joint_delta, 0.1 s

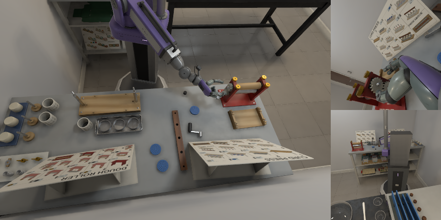R joints -54 68 34 131 -21 -35, 386 607 988, -27 96 0, 94 26 -23, 55, tips 15 13 122, 24 82 123, 6 83 123, -9 31 78, -18 32 70. Torso joints 696. Base. Camera 933 317 1705, -44 -1 -90, -16 98 7

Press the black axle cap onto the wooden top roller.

R505504501474489487493t500505500i500498500m500495500r500500500l501501500 B500500500
